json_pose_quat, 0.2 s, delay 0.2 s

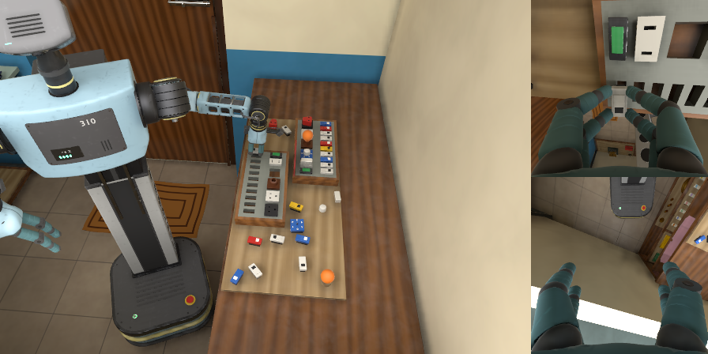R 379 -130 427, 0 0 -100, 0 100 0, 112, tips 19 -66 131, 19 66 131, -19 66 131, -19 -66 131. L -70 507 89, -14 -3 -99, 92 -38 -12, 15, tips 18 15 130, 19 -16 131, -19 -16 130, -19 15 130. Base. Camera 926 226 1132, -62 20 -76, 30 95 0
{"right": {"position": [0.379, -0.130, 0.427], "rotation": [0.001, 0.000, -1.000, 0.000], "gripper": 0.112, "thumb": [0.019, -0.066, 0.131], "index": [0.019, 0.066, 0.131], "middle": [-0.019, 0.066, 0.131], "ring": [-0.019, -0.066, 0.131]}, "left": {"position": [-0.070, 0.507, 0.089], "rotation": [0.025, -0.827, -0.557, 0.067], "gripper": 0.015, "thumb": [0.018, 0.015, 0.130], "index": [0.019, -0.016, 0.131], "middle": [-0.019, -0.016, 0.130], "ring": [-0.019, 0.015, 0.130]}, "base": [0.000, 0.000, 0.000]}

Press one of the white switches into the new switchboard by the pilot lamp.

{"left": {"position": [-0.068, 0.507, 0.078], "gripper": 0.001, "thumb": [0.018, -0.013, 0.113], "index": [0.019, 0.028, 0.097], "middle": [-0.019, 0.026, 0.098], "ring": [-0.019, -0.026, 0.100]}}
